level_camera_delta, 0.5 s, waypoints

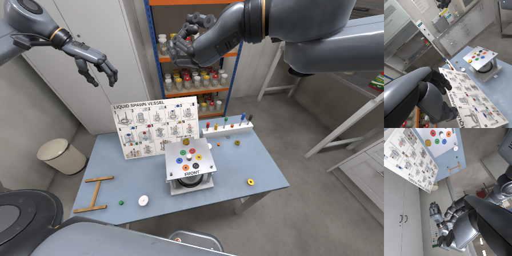R -19 84 349, -66 -11 74, -56 72 -40, 44, tips 17 16 124, 26 77 125, 6 77 124, -13 40 66. L -330 260 461, 0 100 0, -99 0 -16, 40, tips 16 -18 123, 26 -75 125, 6 -75 125, -13 -40 67. Base. Head 10 48. Camera 671, 0 74 67, 100 0 0

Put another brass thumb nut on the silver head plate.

R509595416549441438501t500500500r500500500 L500500500500500500501t500501500i500500500m500500500r500500500 B500500500
